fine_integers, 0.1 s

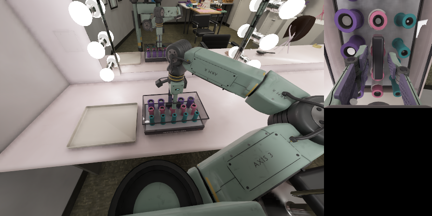R 610 -103 136, 0 0 -100, -100 0 0, 34. Base. Head -6 49. Camera 234 -8 534, 66 -7 -75, -10 -100 0
61034,-10298,13565,22248,-22174,26,3393,0,0,0,-993,8513

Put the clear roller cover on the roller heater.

61042,-10296,14718,22248,-22180,41,3396,-19,-1,2,-995,8510
